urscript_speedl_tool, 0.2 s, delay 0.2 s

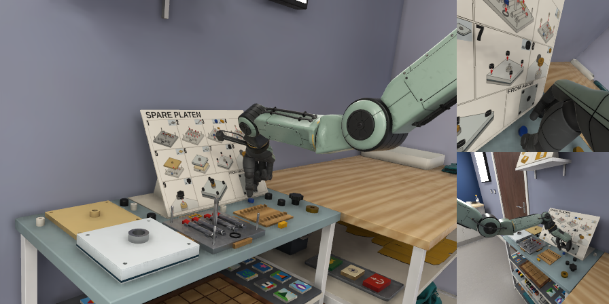R 105 330 1144, 1 100 5, 33 -5 94, 17, tips 19 31 149, 20 81 149, 8 52 89, -14 48 80. Base. Camera 377, 2 19 98, 100 -9 0

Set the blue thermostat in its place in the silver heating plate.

speedl(in_tool([-0.001, 0.000, 0.057, 0.00, 0.00, -0.02]), a=5)
rq_move(218)
set_thumb([0.000, 0.010, 0.001])
set_index([0.000, 0.000, 0.000])
set_middle([0.000, 0.000, 0.000])
set_ring([0.000, 0.000, 0.000])
set_base([0.000, 0.000, 0.00])
